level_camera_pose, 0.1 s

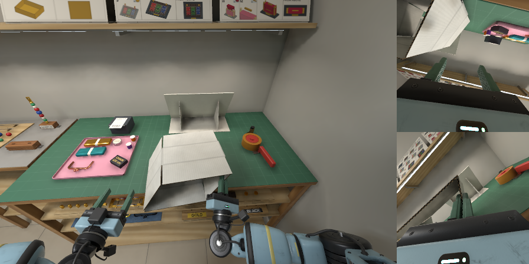R 98 497 339, 12 -29 95, 87 50 4, 3. L -271 476 260, 5 12 99, -100 -1 5, 74. Base. Camera 624, 0 62 78, 100 0 0
R525624335512471595587550504003 L432619315505512599400499505074 B500500500

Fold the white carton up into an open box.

R519622335506470595594534505000 L435623312502496600400499501074
